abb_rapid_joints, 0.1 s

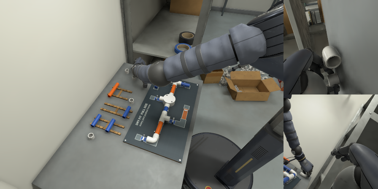R joints -47 39 -19 122 -4 33 13, 259 -102 151, 61 61 -50, 36 35 86, 96, tips 15 -12 123, 21 106 124, 4 106 125, -13 107 122, -28 104 102. L joints 49 32 -83 50 14 15 -18, 698 223 15, 83 10 -54, -12 99 0, 9, tips 15 -30 124, 15 -65 125, 7 -44 69, -10 -41 62, -21 -39 56. Torso joints 842. Camera -36 718 700, 54 -41 -73, -61 -79 -1
T_ROB_R: MoveAbsJ [-47.0,38.9,-18.6,121.5,-3.6,33.2,13.3], vmax, fine, tool0;
T_ROB_R: g_MoveTo 96.0;
T_ROB_R: Set_thumb [15.0,-12.1,123.1];
T_ROB_R: Set_index [21.1,105.7,124.2];
T_ROB_R: Set_middle [4.0,106.4,125.3];
T_ROB_R: Set_ring [-12.5,106.7,121.6];
T_ROB_R: Set_little [-28.1,104.4,102.2];
T_ROB_L: MoveAbsJ [48.7,32.3,-83.5,50.4,13.9,14.5,-17.8], vmax, fine, tool0;
T_ROB_L: g_MoveTo 9.4;
T_ROB_L: Set_thumb [15.0,-29.7,123.9];
T_ROB_L: Set_index [15.4,-64.6,125.0];
T_ROB_L: Set_middle [6.8,-43.7,69.3];
T_ROB_L: Set_ring [-9.9,-40.6,61.6];
T_ROB_L: Set_little [-21.1,-39.4,55.7];
Set_torso [841.7];

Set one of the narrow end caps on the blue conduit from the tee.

T_ROB_R: Set_thumb [14.9,-12.0,123.1];
T_ROB_R: Set_index [21.1,105.6,124.3];
T_ROB_R: Set_middle [3.9,106.3,125.3];
T_ROB_R: Set_ring [-12.6,106.7,121.6];
T_ROB_R: Set_little [-28.2,104.3,102.2];
T_ROB_L: MoveAbsJ [48.7,32.4,-83.5,50.5,13.9,14.5,-17.7], vmax, fine, tool0;
T_ROB_L: g_MoveTo 0.0;
T_ROB_L: Set_thumb [16.8,-45.3,119.3];
T_ROB_L: Set_index [17.4,-49.8,120.4];
T_ROB_L: Set_middle [6.8,-43.7,66.9];
T_ROB_L: Set_ring [-9.9,-40.6,59.1];
T_ROB_L: Set_little [-20.9,-39.4,54.5];
